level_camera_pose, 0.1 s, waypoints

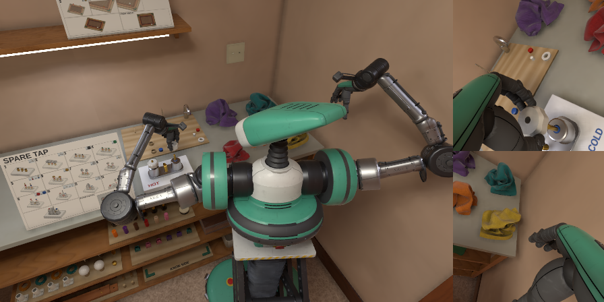R 434 533 868, 0 100 0, -5 0 100, 96, tips 15 -12 123, 21 106 124, 4 106 125, -13 107 122, -28 104 102. L -235 739 896, -1 100 0, -16 0 -99, 39, tips 15 -18 124, 24 -71 125, 6 -72 125, -10 -42 56, -22 -42 51. Base. Camera 920, 0 66 75, 100 0 0
R609633467500600500495500600096t500500500i500500500m500500500r500500500l500500500 L441685474499600500484500401039t500500500i500500500m500500500r500500500l500500500 B500500500

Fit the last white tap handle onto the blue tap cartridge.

L441693474497600501484500401025t501482496i499508499m501508498r500500501
